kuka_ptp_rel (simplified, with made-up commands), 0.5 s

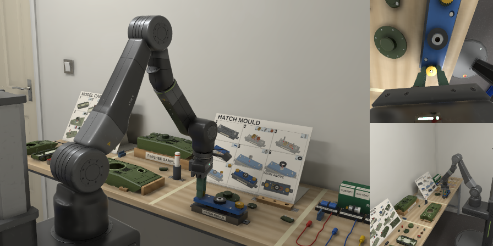R joints 2 42 100 1 39 -114, 493 -78 62, 0 1 -100, -93 -37 0, 26. Torso joints 465. Base. Camera -489 -840 593, 74 64 -22, 66 -75 2

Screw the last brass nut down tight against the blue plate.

PTP_REL {A1 -0.10, A2 -0.12, A3 0.43, A4 -0.69, A5 -0.55, A6 58.72}
GRIP(0.0)
